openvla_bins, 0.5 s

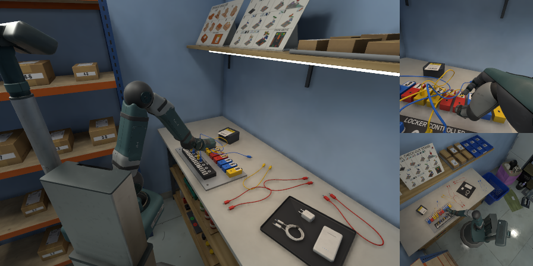R 51 92 1160, 3 46 89, 94 -30 13, 16, tips 15 25 124, 15 69 125, 7 43 74. Base. Camera 742, -3 -89 -45

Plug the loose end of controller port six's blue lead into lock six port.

178 104 138 79 117 79 44 128 128 128 128 128 128 128 128 128 128 128 128
